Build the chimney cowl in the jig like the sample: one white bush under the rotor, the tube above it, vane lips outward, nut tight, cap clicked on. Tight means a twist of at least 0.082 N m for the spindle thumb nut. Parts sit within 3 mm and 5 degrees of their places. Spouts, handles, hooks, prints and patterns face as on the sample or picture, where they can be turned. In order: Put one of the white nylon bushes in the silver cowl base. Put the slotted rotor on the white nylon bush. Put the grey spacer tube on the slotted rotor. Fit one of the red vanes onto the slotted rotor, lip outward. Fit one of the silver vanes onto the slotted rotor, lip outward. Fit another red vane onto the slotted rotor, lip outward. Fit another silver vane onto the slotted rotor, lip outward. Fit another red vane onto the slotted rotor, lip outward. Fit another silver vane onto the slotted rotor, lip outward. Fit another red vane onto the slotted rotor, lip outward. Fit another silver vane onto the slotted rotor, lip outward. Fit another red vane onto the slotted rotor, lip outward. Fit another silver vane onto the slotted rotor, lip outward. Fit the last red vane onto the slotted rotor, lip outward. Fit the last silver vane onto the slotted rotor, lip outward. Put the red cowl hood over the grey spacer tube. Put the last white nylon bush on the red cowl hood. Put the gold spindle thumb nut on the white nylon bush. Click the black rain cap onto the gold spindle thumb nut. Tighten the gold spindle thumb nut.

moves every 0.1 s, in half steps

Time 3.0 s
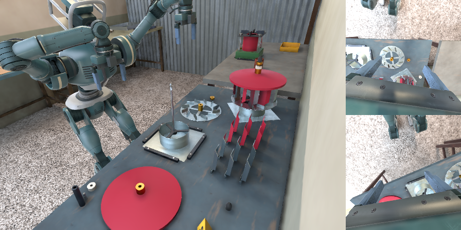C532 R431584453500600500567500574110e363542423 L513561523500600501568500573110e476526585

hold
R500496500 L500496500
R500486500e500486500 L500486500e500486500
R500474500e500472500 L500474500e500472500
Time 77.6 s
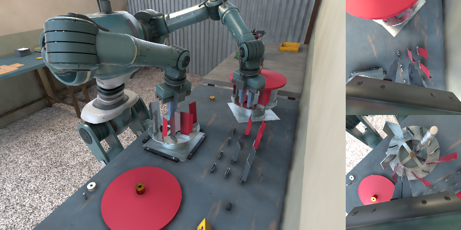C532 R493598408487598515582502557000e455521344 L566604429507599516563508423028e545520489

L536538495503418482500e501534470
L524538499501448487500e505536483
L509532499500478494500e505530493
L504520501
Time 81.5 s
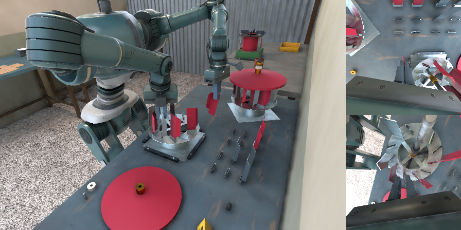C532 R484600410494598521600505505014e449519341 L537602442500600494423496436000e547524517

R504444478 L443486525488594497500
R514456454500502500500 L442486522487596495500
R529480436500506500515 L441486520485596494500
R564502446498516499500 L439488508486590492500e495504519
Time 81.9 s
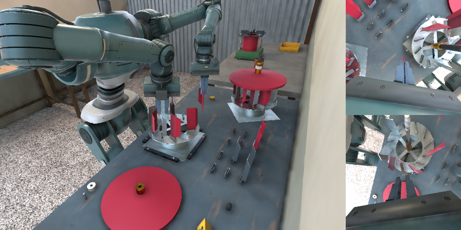C532 R487591401494598521600505503015e440517337 L524598447496599485400496503000e545525526

R600516464496526499500 L437490490486580492500e500496494
R619522480497530497500 L445496464491552494500e511492455
R625524487499532497500 L455504444496524499500e515492424
R627526489500532496500 L470506450498508499500
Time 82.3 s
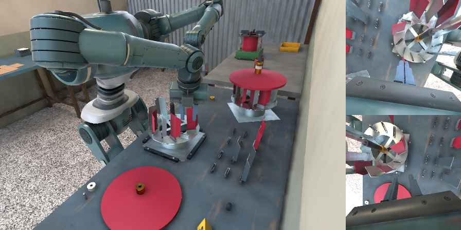C532 R511595396500598520598504481029e453520342 L512598441493598480410502543000e546523517

R628526490498532495500e576520547 L483504466
R628524492498532495500e574522553 L493500484
R623528492500532496500e571532556
R604542493501528496500 L500500500
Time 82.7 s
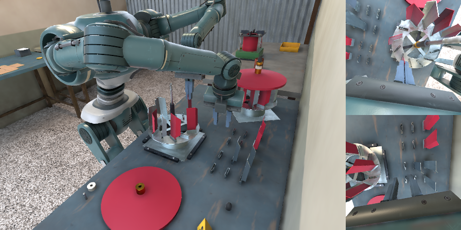C532 R539601393507598520591502459029e469526353 L510598436493598480410503544000e547523511

R578550494501520496500
R546546499500512496500
R519534501
R504520501
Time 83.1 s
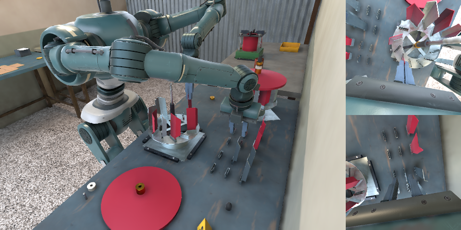C532 R550610393510598519586501450029e476534360 L510598436493598480410503544000e547523511

hold
hold
hold
R500510500 L500506500500502500500
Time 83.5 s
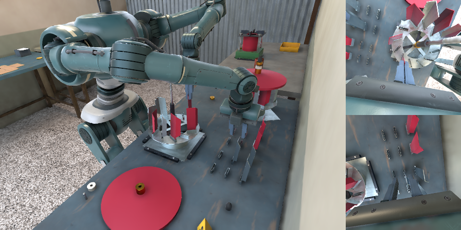C532 R550611393511598519586500450029e476535360 L510598436493598480410503544000e547523511

R500520500 L499510497500504500500
R499530502 L499514497
R499534502 L500514500
R500532500 L502512501
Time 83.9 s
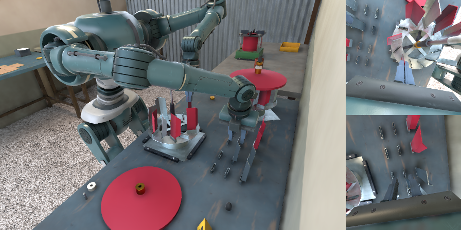C532 R550618393511598519586501450029e476538360 L510601436493598480411503545000e548524511

R500522500 L500510500
R500512500 L500508500
hold
R500500500
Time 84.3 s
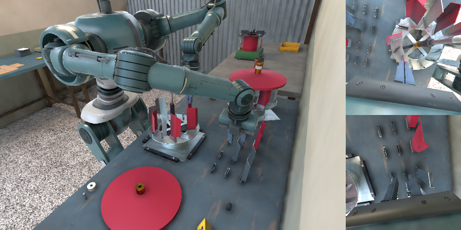C532 R550620393511598519586500450029e477540360 L510602436493598480411503545000e548525510

R499500502500500500472
hold
R500500500
hold
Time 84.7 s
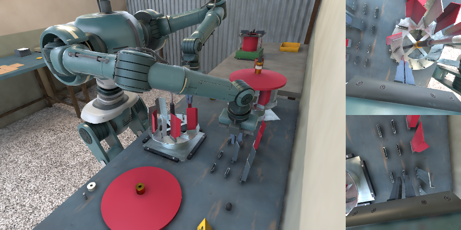C532 R550620393511598519586500450005e477540360 L510602436493598480411503545000e548525510

hold
hold
hold
hold
R500496500 L501504496500506500500
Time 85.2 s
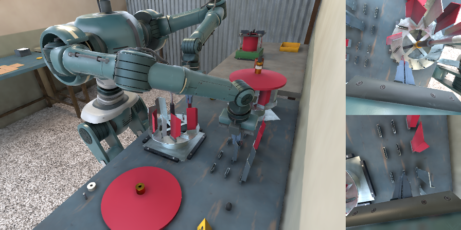C532 R550620393511598519586501450000e477540360 L510602436493598480411503546000e548525510

R500492500 L504510491501514498500
R500484500 L505508481499530497500
R500478500 L509504471499546497500
R498470499 L509500467497554497500
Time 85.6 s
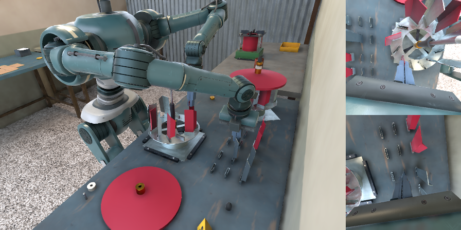C532 R550616393511598519586501450000e476538360 L511604431489598482426504567000e548527507

R496466499500498500500 L504500467497554497500e501502470
R487464499499490502500 L501500475497540497500
R474468501497482501500 L500498485498526499513
R461472502497472501500 L500498494
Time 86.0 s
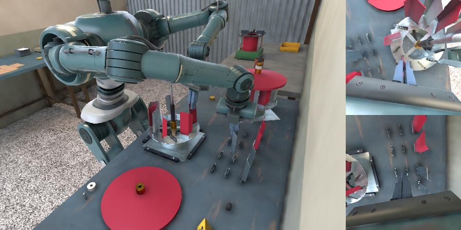C532 R546609393508598519591500458000e474533358 L511604426485598483447506584009e548528502

R447478503497464501500
R441480503497460501500
R439482502497458501500
R439482502497456501500e472476478 L499488502
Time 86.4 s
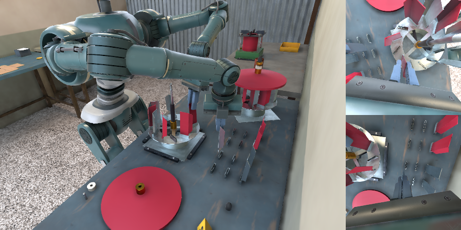C532 R532605393502598518599500488000e468529351 L511603426485598483447506584013e548528502

R437482501499456502500 L499474502
R437480503501458503500 L504456506
R437482503501458503500 L515444512
R439482502501456503500 L539456522502490501500
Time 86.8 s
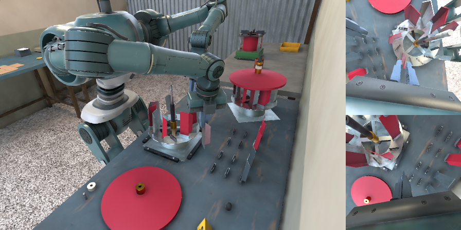C532 R518601394496598517598501522000e461525346 L514593428486598483446507584013e548524505

R439482502501458503500 L561478524506474502518
R440482505501460503500 L568494512513446505500e496488516
R441484509501464503500 L562504494519422505500e497484486
R449490515503472503500 L554510482519412505500e497484469
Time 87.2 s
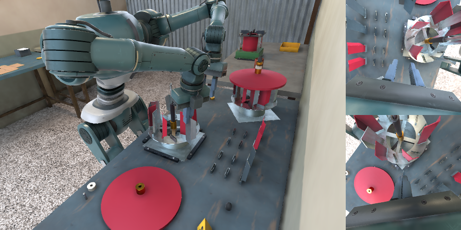C532 R505597395489598516587502549000e454523342 L528593429489599488414496551031e547522509

R458496520503480503500 L549512478518408503500
R463498529502486501500 L548510476517406500500
R468500533500492500500 L544512476515406500500
R474502533 L542512476513408499500
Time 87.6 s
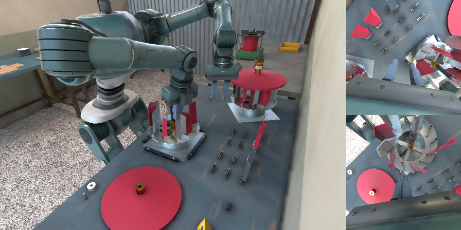C532 R497597401487598515582502557000e453523342 L538595424494600495402493482031e546519500

R477504532e508492507 L544512476513408499500
R481504527e508492507 L544512474512406496500
R485502522e507496505 L544512476511406494500
R490502513e505498504 L544510476510406491500
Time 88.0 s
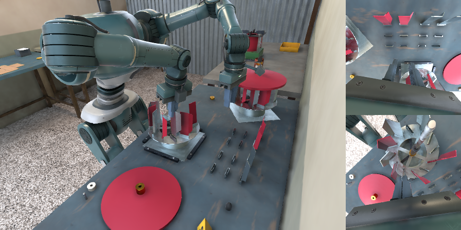C532 R494597407487598515582502557000e454521343 L548598419498600502437500422031e545518490

R494502509 L544510476508406490500
L542510474507406488500
L544512476507406488500e482500446
L544512476505406487500
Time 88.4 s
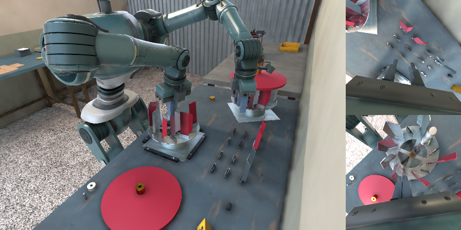C532 R493598408487598516582502557000e455521343 L557601414503600509504509400031e542519479

L544512474504406484500e487524450
L544516476503408482500e490536453
L544520476504408480500e483538450
L538530479501418481500e486548454
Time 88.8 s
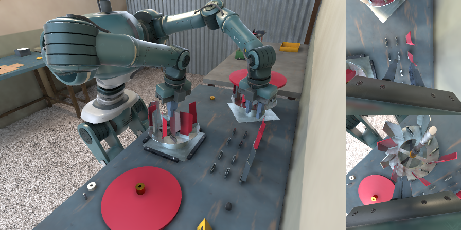C532 R493598408487598516582502557000e455521343 L567605408509598516568506427031e538525468

L531540482500430483500e487556461
L521538489500456489500e489544474
L508530495500484496500e492522488
L503516499499496497500
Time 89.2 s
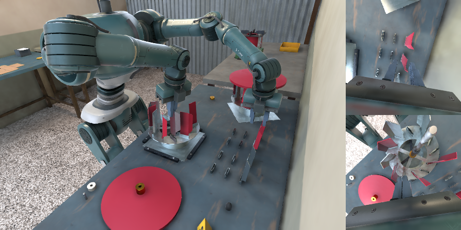C532 R493598408487598516582502557000e455521343 L570612406510598519586501448031e536535462

hold
hold
R500506500 L500510500
R499510502500498500500 L500520500
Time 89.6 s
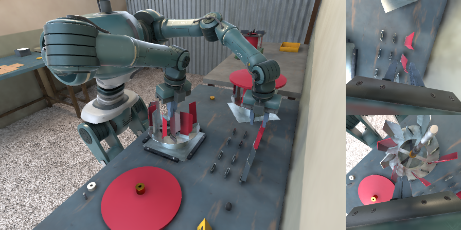C532 R493598408487598516582502557000e455522343 L570614406511598518586500448031e536535462

R499512502 L500530500
R500514500 L500536500e502532501
R500514500 L500534500e502532501
R500512500 L502524501
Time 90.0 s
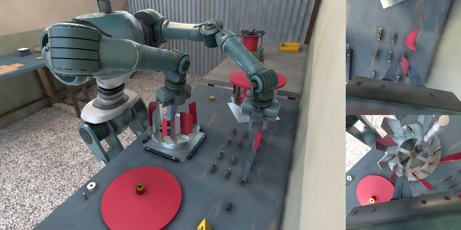C532 R493601408487598516582502557000e456523343 L571621406511598518586500448031e536541461

hold
R500502500
L500500500
L500500500500500500469
L500502500
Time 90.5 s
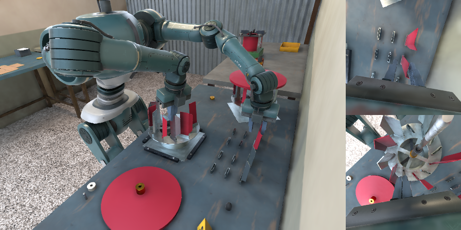C532 R493602408487598515582502557000e456523343 L570621406511598518586500448031e536542461

hold
hold
hold
hold
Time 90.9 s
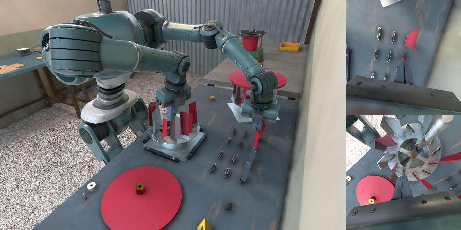C532 R493602408487598515582502557000e456523343 L570622406511598518586500448001e536542461

hold
hold
R496506500500506500500 L500488500
R491510501500516500500 L499474502500502500500
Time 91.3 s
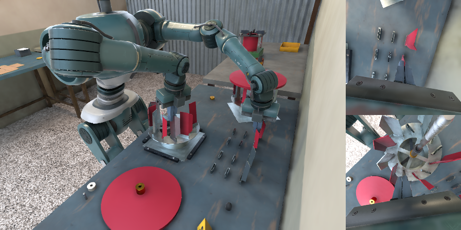C532 R493603408488598516584502554000e456524343 L570620406511598518585500448000e536541461

R480508503499532502500 L494456504499510502500
R469502507499548504500 L485446511500522506500
R468500511499556504500 L471454525500546511500
R469500514500554504500e483484495 L458470537499570514500
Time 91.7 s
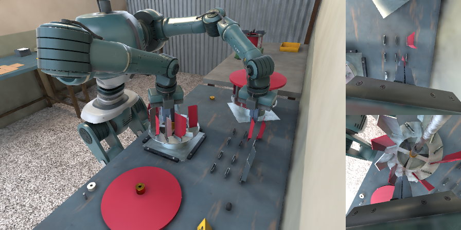C532 R486603409492598519598504522000e452523341 L566610410510598515569504428000e540532468

R477500510500542504500 L448482544495584517500
R486498508499526502513 L444486545495588517500
R492500503499512502500 L444486545497590514500
R497500501 L444486545496588511500
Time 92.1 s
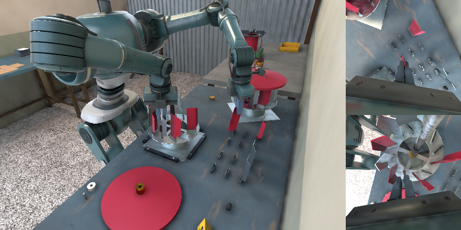C532 R484603411493598520600506505013e450520341 L554607420506600506509506401000e545526485

L444488545494590510500
R502498501 L443488547493590508500
R502488501 L446486545492588505500
R501474498 L446486545492590505500e502492567
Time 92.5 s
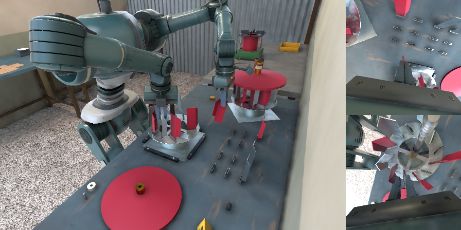C532 R484601411493598520600506505013e450520341 L542603430502600497443498418000e548524501

R502456494 L446486545490590503500e499496564
R504444484 L446486545489588500500e497500563
R510456457500502500500 L446486545490588498500e495502562
R520478433500504500515 L447486544489588496500e492504559
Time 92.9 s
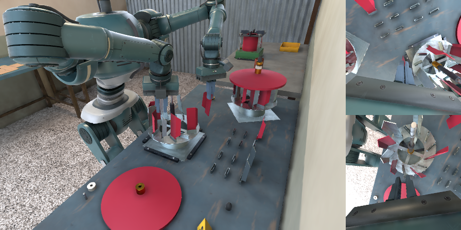C532 R486592404494598520600506504013e443516339 L530600440498599489404495472000e547524515

R549496425498512499500 L445486543487590495500e489506560
R580508432498520499500 L444486538486586492500e488506553
R602518443499526497500 L444490521486578492500e492502531
R610522450497528497500 L445496498490564494500e501498498
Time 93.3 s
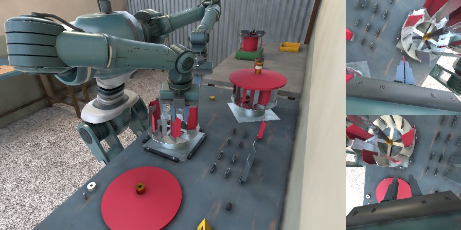C532 R504594390498598521599504488028e443520338 L518597446494598480406501533000e545524526

R609522452497526497500 L452500468495538496500e511498455
R609522452499526497500 L462506449499516497500e516496427
R611524453500528496500 L474506451
R613524454500528496500 L485504468
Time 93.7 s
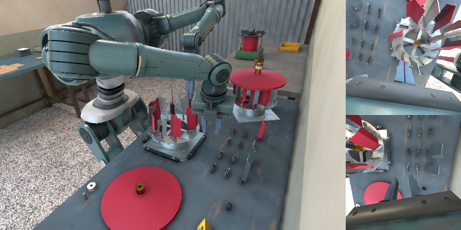C532 R527598380504598520595503468028e455524343 L510598437493598480410503544000e547523514

R612524456500528496500 L492500486
R607526458500528496500
R587538465499522497500 L500500500
R563548475499516497500
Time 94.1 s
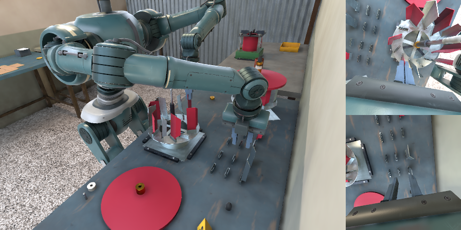C532 R548605371508598520588502452028e469533352 L510598436493598480410503544000e547523511

R537544489499510497500
R514532497
R504516500
hold
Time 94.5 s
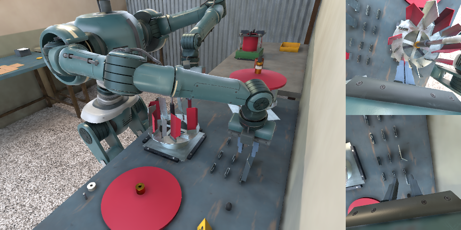C532 R551611370510598519586501449028e473539355 L510598436493598480410503544000e547524511

hold
R499500502
R499502502
R500510500 L501504498
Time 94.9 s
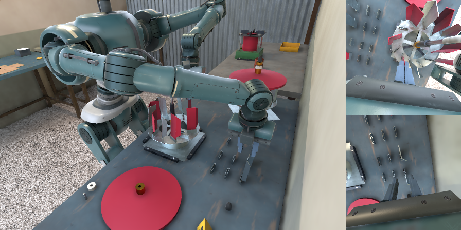C532 R551611370510598519586501449028e473539355 L510598436493598480410503544000e547524511

R500520500 L503510499499502502500
R500530500 L503514499
R500536500 L500514500
R500532500 L498514499
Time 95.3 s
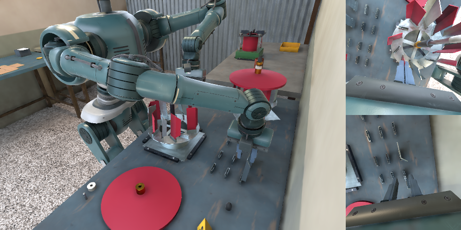C532 R551618370510598519586501449028e473543356 L510601436492598479411502545000e548525511

R500522500 L500512500
hold
R500502500
R500500500501500498472
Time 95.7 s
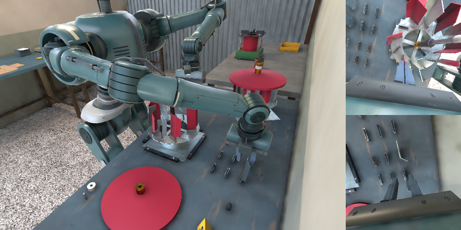C532 R551620370510598519586501449028e474544356 L510602436492598479411502545000e548526511

hold
L500500500
hold
hold
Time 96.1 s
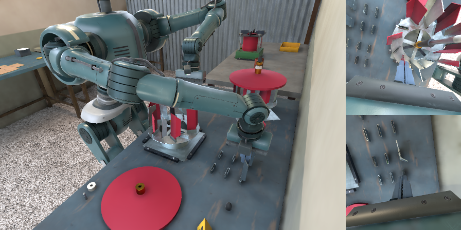C532 R551620370511598519586501449001e473544356 L510602436492598479411502545000e548526511

hold
hold
hold
R500496500 L501506496499506497500
R500492500 L504510491499516497500
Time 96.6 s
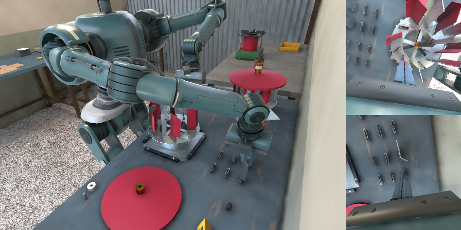C532 R551620370511598519586501449000e473544356 L510603436492598479412503548000e548526511

R500482500 L505508481499532497500
R500474500 L507502471499546497500
R497466501500498500500e499474497 L507500466497554497500e501500470
R494462504499496502500 L506500468497552497500
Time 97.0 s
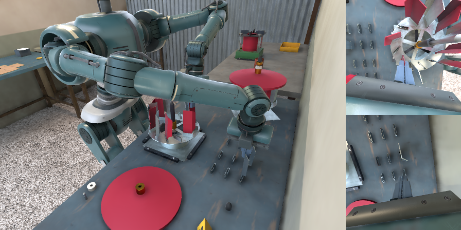C532 R551613370510598519587501450000e473541355 L511604429487597481434506575000e548528506

R481464510497488501500 L502500477497540497500
R468470515498478499500 L499500487498524499513
R455476521498470499500 L498500493
R447480526497464501500 L501500498500502500500
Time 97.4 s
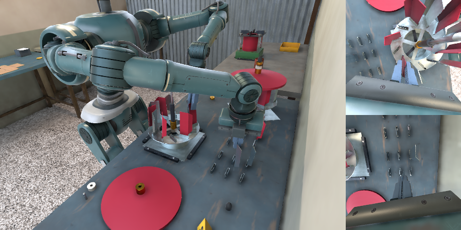C532 R543607374507598519594500467000e468534351 L511604426485597483447507584013e549529502

R442482529497460503500
R438482532499458502500 L500496500
R439484530499460502500 L500484500
R439484530499460502500 L499470502
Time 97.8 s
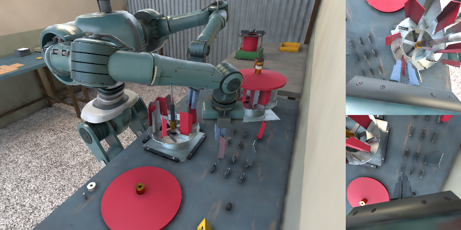C532 R529603381500598518600500498000e462530346 L512602426485597483447507584013e548528502

R439482530499458502500e475480486 L507454509
R441482531501460503500e477478489 L521444517502498501500
R441482531501460503500 L551458524506480502500
R439482530501460503500 L576482525509456504515
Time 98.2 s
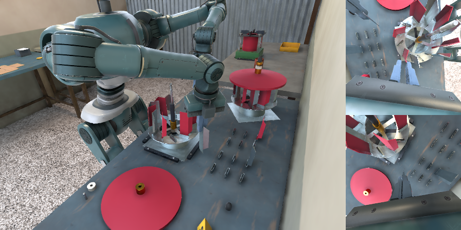C532 R516600388494598517596501529000e456526343 L520592430486598484437504578013e547524509

R441482531503462503500 L580500516517430507500e496490520
R443484531504464501500 L572508502521412506500e497482492
R449488532504470501500 L565512493522404504500
R455494532501478503500 L559512491520400504500
